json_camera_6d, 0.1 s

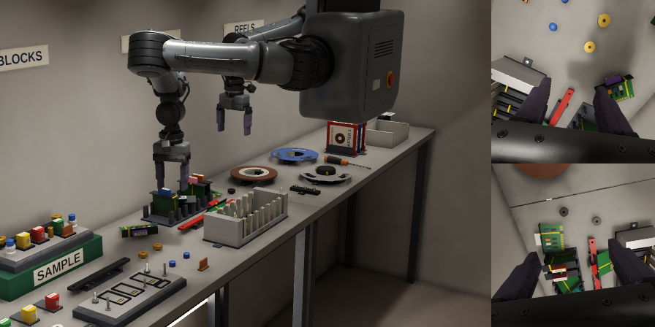R -40 -116 2301, -1 96 28, 86 16 -49, 94. L -206 60 1903, 0 97 25, -97 -6 24, 60. Base. Camera 1626, 1 -96 -28
{"right": {"position": [-0.040, -0.116, 2.301], "rotation": [0.513, -0.233, 0.826, 0.858, 0.155, -0.489], "gripper": 0.094}, "left": {"position": [-0.206, 0.060, 1.903], "rotation": [-0.250, 0.237, -0.939, -0.968, -0.063, 0.242], "gripper": 0.060}, "base": [0.000, 0.000, 0.000]}

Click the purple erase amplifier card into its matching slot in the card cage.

{"right": {"position": [-0.039, -0.116, 2.301], "rotation": [0.513, -0.232, 0.827, 0.859, 0.155, -0.489], "gripper": 0.094}, "left": {"position": [-0.238, 0.090, 1.930], "rotation": [-0.067, 0.231, -0.971, -0.998, -0.013, 0.066], "gripper": 0.060}, "base": [0.000, 0.000, 0.000]}
